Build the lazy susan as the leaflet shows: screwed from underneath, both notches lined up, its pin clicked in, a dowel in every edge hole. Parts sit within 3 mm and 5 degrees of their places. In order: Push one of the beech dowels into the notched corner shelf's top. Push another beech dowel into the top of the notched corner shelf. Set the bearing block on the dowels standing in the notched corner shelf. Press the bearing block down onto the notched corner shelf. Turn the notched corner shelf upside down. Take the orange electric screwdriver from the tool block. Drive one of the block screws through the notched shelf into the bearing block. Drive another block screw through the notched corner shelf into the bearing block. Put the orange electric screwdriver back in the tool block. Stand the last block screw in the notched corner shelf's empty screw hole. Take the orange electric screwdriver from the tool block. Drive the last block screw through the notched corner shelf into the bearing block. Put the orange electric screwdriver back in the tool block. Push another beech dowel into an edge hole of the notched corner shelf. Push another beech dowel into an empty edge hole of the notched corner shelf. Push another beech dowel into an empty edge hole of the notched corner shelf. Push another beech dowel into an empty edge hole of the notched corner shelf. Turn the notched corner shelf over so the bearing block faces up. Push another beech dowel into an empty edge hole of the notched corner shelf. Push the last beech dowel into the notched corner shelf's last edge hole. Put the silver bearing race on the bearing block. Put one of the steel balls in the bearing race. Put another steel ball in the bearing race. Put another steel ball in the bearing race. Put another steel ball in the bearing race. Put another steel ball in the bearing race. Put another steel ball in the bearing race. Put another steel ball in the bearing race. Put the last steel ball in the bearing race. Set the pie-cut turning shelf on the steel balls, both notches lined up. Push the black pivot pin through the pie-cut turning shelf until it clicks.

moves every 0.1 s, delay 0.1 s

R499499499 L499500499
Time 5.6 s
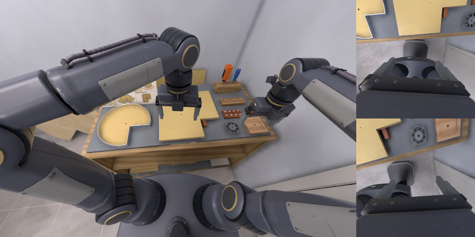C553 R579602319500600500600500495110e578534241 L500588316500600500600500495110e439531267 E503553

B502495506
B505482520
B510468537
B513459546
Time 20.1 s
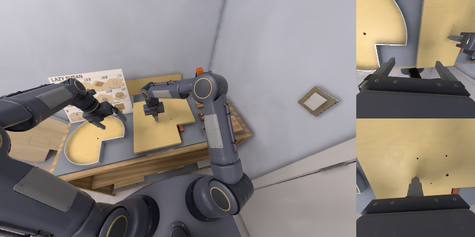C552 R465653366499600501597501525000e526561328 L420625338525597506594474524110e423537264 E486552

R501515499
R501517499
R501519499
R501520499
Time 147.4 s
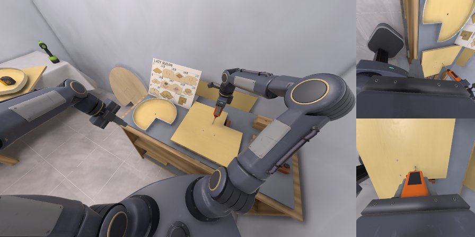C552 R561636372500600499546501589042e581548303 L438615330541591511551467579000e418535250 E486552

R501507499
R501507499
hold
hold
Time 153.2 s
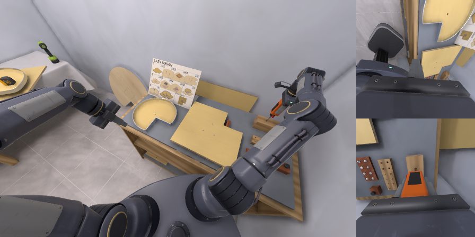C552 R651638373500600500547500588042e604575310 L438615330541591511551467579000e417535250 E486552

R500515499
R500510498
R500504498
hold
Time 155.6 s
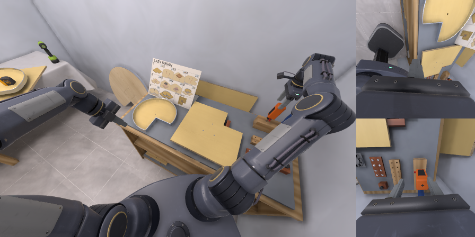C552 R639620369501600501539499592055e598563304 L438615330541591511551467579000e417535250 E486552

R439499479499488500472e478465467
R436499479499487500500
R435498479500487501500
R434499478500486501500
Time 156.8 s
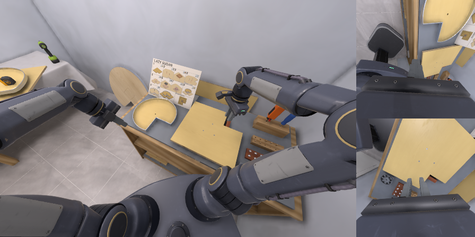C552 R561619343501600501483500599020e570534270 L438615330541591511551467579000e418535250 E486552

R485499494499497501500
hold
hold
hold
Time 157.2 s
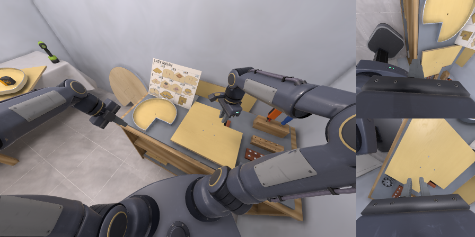C552 R555619341501600500479500598020e570534269 L438616330541591511551467579000e418535250 E486552

hold
hold
R501499500
hold
R501500499
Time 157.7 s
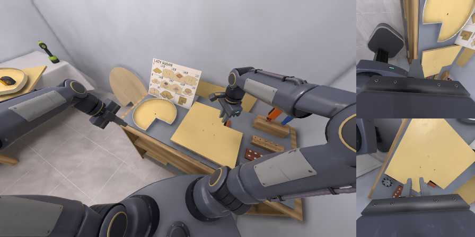C552 R556619342500600500479500598020e570534269 L438615330541591511551467579000e418535250 E486552

hold
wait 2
B500501497
B499503488
B499506476
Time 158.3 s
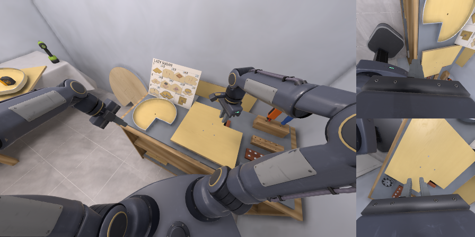C552 R556619342500600500479500598020e570534269 L438615330541591511551467579000e418535250 E486552

B498508464
B498511455
B497513445
B497516436
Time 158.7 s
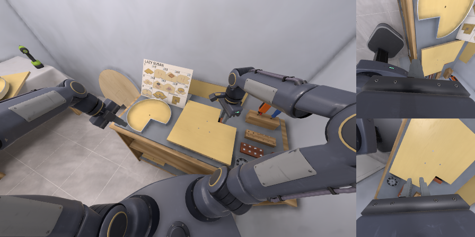C552 R556619342500600500479500598020e570534269 L438615330541591511551467579000e418535250 E486552

B497517431
B497518426
B497518423
B497519421
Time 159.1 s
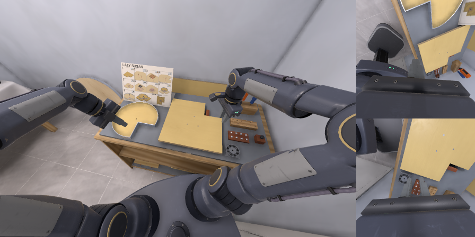C552 R556619342500600500479500598020e570534269 L438615330541591511551467579000e418535250 E486552

B497519422
B497518424
B498516431
B498515438
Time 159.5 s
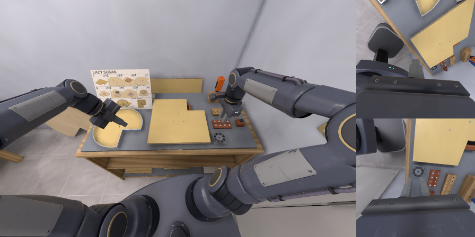C552 R556619342500600500479500598020e570534269 L438615330541591511551467579000e418535250 E486552

B498514444
B497511454
B498508465
B499505477
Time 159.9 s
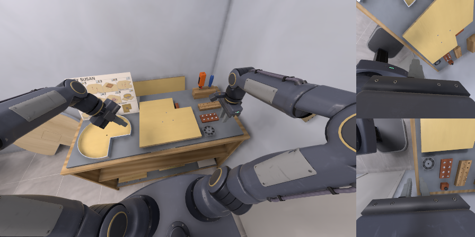C552 R556619342500600500479500598020e570534269 L438616330541591511551467579000e418535250 E486552

B500503489
hold
hold
hold
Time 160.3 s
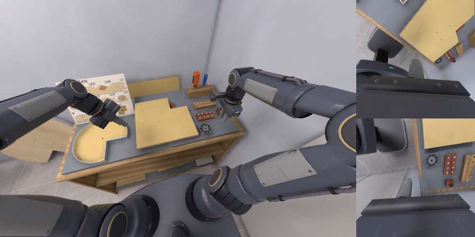C552 R556619342500600500479500598020e570534269 L438616330541591511551467579000e418535250 E486552

R503506512503498497526 L493507504502506502500
R507514528505495493500 L485517511505514505500
R510521543507493490500 L477527518507521508500
R513525553510492487500 L472532522509526510500
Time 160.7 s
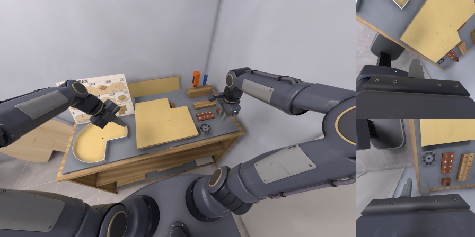C552 R557622348505600503476498597021e573536275 L435619333539592510560467573000e417536254 E486552

R514528560512490484500 L469535523509528510500
R514528562512490482500 L470532521507527510500
R514527561511491482500 L477524516505522508500
R515526561511491481500 L484517511504515505500
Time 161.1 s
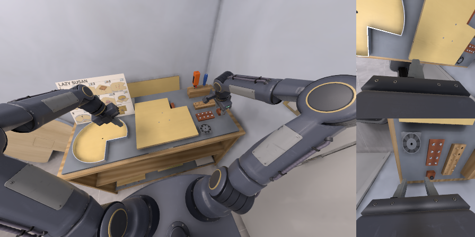C552 R563633372525595520462491592046e580545297 L423633342529595507587471539000e414541268 E486552

R515527561511490480500 L492509505502508503500
R514526562511491480500e489536551 L497502500
R514525561510492481500e486539548
R514526559508492481500e482542545
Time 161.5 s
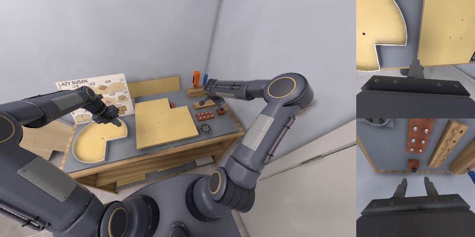C552 R568645399546581538447491584046e577559319 L418638345525597506593474525000e413544273 E486552

R512530554507493482500e480544541
R510532546506494484500e480545536
R508528534504496488500
R506521521503497492500
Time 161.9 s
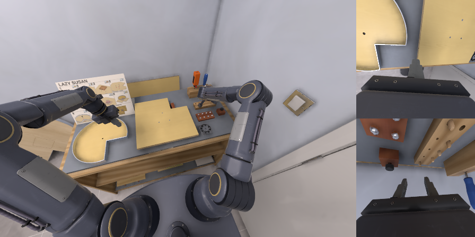C552 R573659422560563550437498578046e570577336 L418638345525597506593474525000e413544272 E486552

R504511510
hold
hold
hold
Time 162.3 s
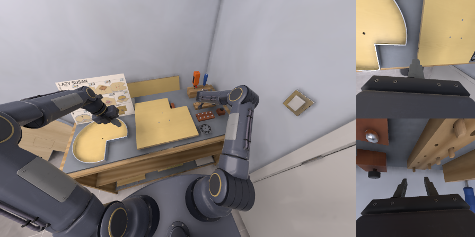C552 R575665428562557553435500576046e566584341 L418638345525597506593474525000e413544272 E486552

hold
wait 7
R501507499500500500478
R501515499
R501517499500501500500 L500500500
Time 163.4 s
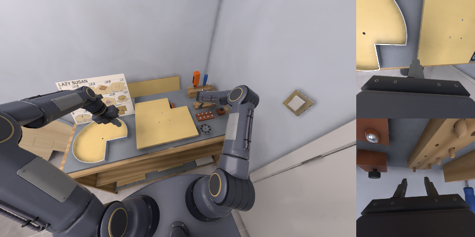C552 R575666428562557553435500576046e566585341 L418638345525597506593474525000e413544272 E486552

R501512499
R500506499
hold
hold
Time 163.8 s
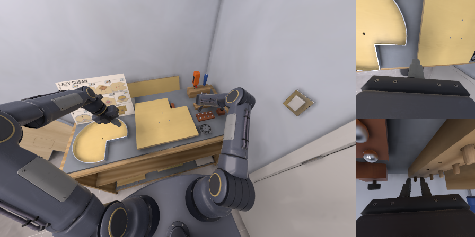C552 R575672428563558552436500577024e565589342 L418638345525597506593474525000e413544272 E486552

hold
hold
R500499499500500500476
hold
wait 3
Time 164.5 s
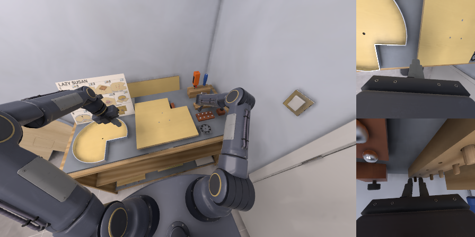C552 R575672428563558552436500577008e565589343 L418638345525597506593474525000e413544272 E486552

hold
R500494499 L507502502501500499500
R499484499 L518508507501500498500
R496472496499500506500 L532515512501500497500
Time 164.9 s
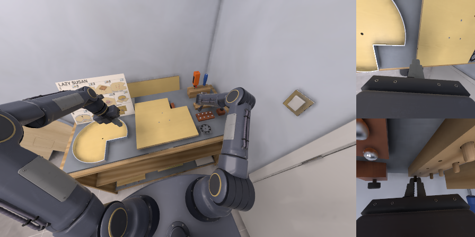C552 R575670428563558552436500577006e565588342 L421639346526596507593473525000e413544273 E486552

R491463490497501514500e518471482 L544520517501500496500
R484463481494503523500e525469476 L552523521502500496500
R475473472491505531500e528474474 L555525523502500495500
R468485466488505536500e529483476 L555526523502500495500
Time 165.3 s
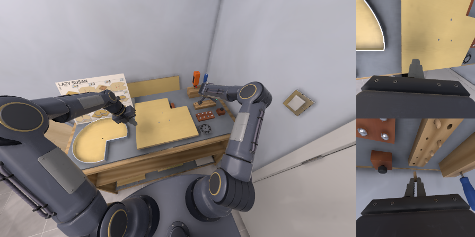C552 R570656423548575547440489579006e572577335 L440648354531595508591468525000e416548282 E486552

R465496464486504536500e530496481 L554526523502500495500
R465500464483504536500 L553527522502500495500
R465502464481505536500 L549528521502500495500
R466500465480505535500 L537526516502500496500
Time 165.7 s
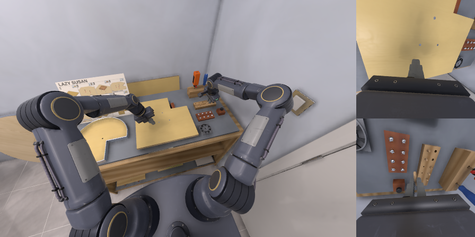C552 R555654408505597525454480586006e584573326 L463660364538592510589461524000e423556297 E486552

R464499463478505534500 L525524510
R465503462478505531500 L511519504
R466511463479506527500e519534502 L503514501501500499500
R472518469482505521500e515534504 L499511499
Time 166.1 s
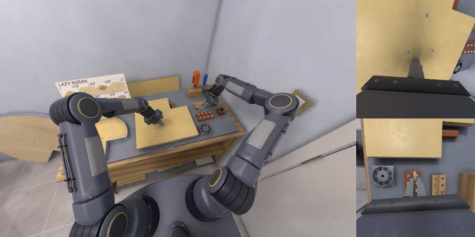C552 R541655393460592497469490595006e593581324 L472670369540591511588458523000e428565306 E486552

R482522479488503513500 L499514499
R490518489493502507500 L499516499
R495510496 L499517499
hold
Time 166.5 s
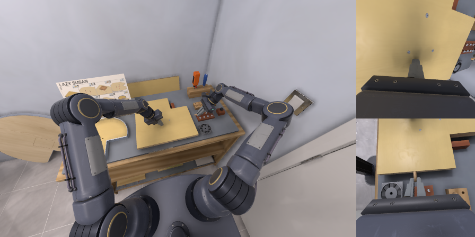C552 R534663386445582485474500597006e598592327 L472670370542590512587457523000e427566308 E486552

hold
hold
hold
hold
R500500501
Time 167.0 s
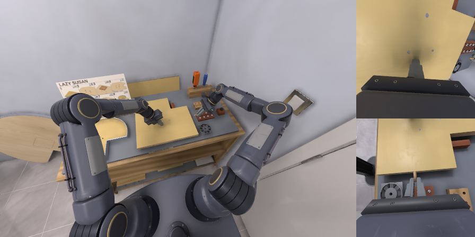C552 R534663386445582485474500597006e598593327 L472670370542590511587456523000e427566308 E486552

hold
hold
hold
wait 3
R499509501
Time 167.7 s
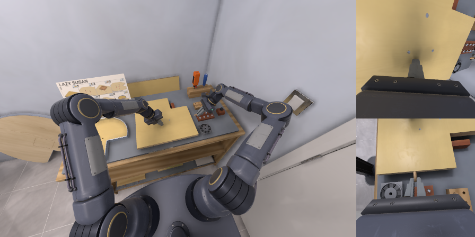C552 R534664386445582485474500597006e598593327 L472670370542590511587456523000e427566308 E486552

R498519500
R497524500
R496523499500500501500
R494516499
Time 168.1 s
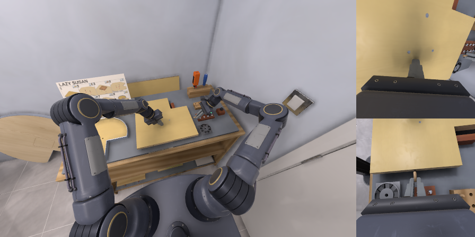C552 R533671386445582485474500597006e597596329 L472670370542590511587456523000e427566308 E486552

R492507498
R490501498
R491500498
R494500499
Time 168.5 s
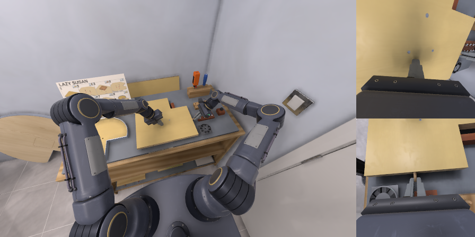C552 R530675385444582485474500597006e597599330 L472670370542590511587456523000e427566308 E486552

hold
hold
hold
R497500500
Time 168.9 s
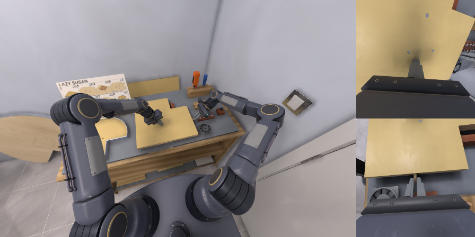C552 R529674385444582485474500597006e596599330 L472670370542590511587457523000e427566308 E486552

hold
hold
R498500500
R498501500500500500514
R498500500
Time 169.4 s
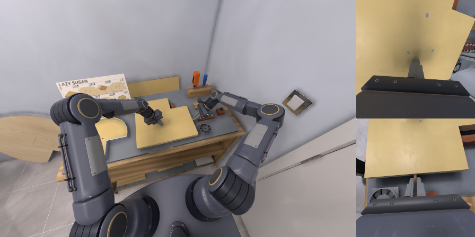C552 R529674385444582485474500597006e596598330 L472670370542590511587457523000e427566308 E486552

hold
hold
R501500501
R508501502500500498500
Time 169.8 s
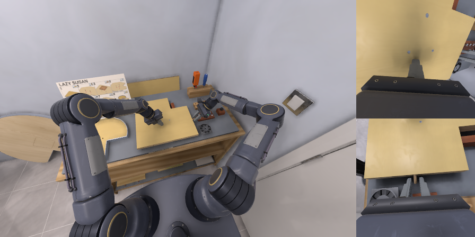C552 R529674385444582485474500597020e596598330 L472670370542590511587456523000e427566308 E486552

R514501504501500494500
R512501504504500485500
R505502502506500476500
R501502500508500471500e470463508
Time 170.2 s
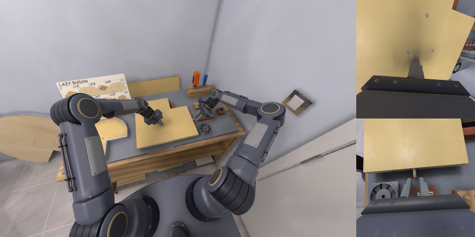C552 R533675386453587487474500597020e595594330 L472670370542590511587457523000e426566308 E486552

R502502501508500470500
R503501501506500476500
R502500501505500483500
R501499501503500490500
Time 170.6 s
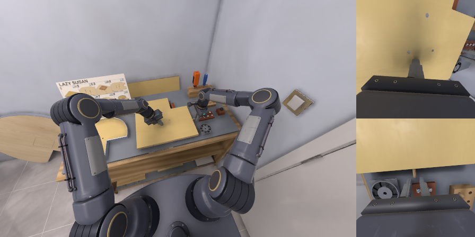C552 R534676387491600498474500597020e581581334 L472670370542590512587456523000e427566308 E486552

R500500500501500497480
R500500500
hold
hold
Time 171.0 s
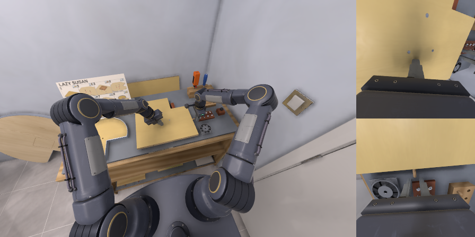C552 R535676387500600501474499597013e578578334 L472670370542590511587456523000e427566308 E486552

hold
hold
hold
R496500499 L500517500
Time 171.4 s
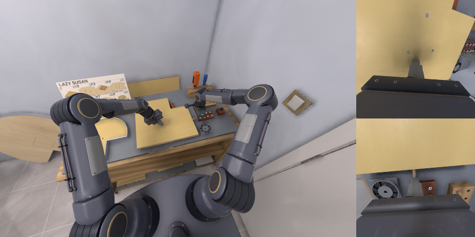C552 R535675387500600501474499597000e578578334 L472670370542590511587456523000e427566308 E486552

R492500498 L501517500
R490501498 L502517500
R489501497
R485501497 L504517501
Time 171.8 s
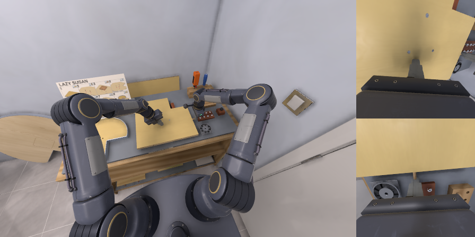C552 R533676386500600501475499597000e576578335 L472670370542590511587457523000e427566308 E486552

R483500496 L505517501
R480499496 L506517501
R479499495499499502500 L507517501
R480500495
